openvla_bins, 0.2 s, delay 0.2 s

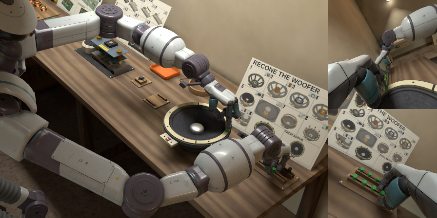R 406 219 1599, 2 77 64, 78 -41 47, 18, tips 22 38 153, 34 77 154, 9 77 154. L 240 57 1640, 19 92 35, -78 -8 62, 0, tips 29 -55 100, 25 -63 155, 8 -55 93. Base. Camera 1172, 3 -80 -60

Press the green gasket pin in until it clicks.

128 128 128 128 128 128 39 128 128 128 128 128 128 128 128 128 127 127 130 128 128 128 0 128 128 128 128 128 128 128 128 128 128 128 128
